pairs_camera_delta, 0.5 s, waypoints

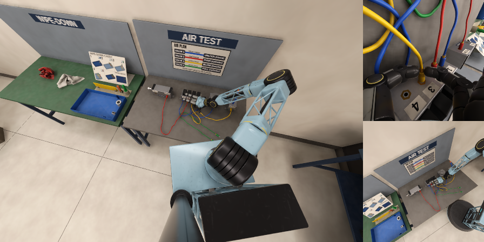R 102 -174 1266, -66 -4 75, -66 -45 -60, 8, tips 0 -20 158, 30 126 156, 0 11 160, -30 124 158. Camera 1096, 0 -45 -89

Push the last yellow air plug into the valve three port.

position x=+0 y=-6 z=+3 rotation rx=+2.1 ry=+1.0 rz=+1.9 grip=-8 thumb thumb_x=+0 thumb_y=+5 thumb_z=-2 index index_x=+0 index_y=+0 index_z=+0 middle middle_x=+0 middle_y=-6 middle_z=-3 ring ring_x=+0 ring_y=+0 ring_z=+0
